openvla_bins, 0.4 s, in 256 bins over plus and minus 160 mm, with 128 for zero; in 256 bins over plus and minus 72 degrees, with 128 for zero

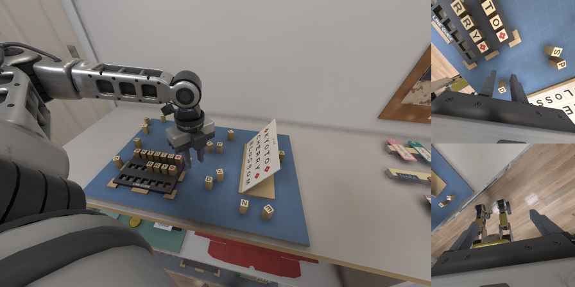R 286 120 117, 0 76 65, 80 39 -46, 110. L -60 49 477, 0 76 65, 80 -38 46, 30. Base. Head 37 40. Camera 432, 0 -76 -65

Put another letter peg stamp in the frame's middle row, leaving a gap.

128 128 128 128 128 128 255 178 137 126 129 153 150 69 128 128 128 128 128
